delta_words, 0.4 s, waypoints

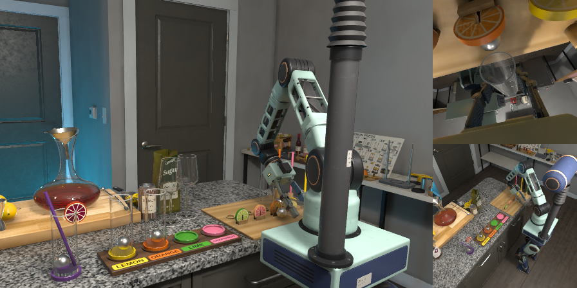R 295 411 1187, 41 67 -62, 83 0 56, 58. Base. Camera 1397, 0 16 99, 100 -2 0

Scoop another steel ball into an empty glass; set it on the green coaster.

R left 1 down 12 away 2 tipaway 0 close 9 B500500500
